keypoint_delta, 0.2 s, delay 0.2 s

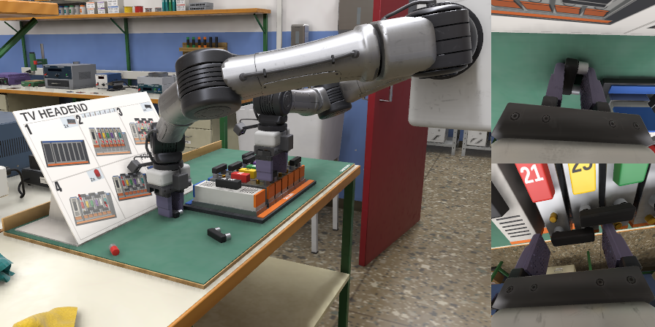R 63 315 1144, 0 100 0, 46 0 89, 75. L -180 392 1092, 1 100 0, 60 0 80, 25. Base. Camera 417, 0 25 97, 100 1 0

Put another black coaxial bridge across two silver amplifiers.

R501481497494500501490501503 L501480506495501482513499494 B500500500
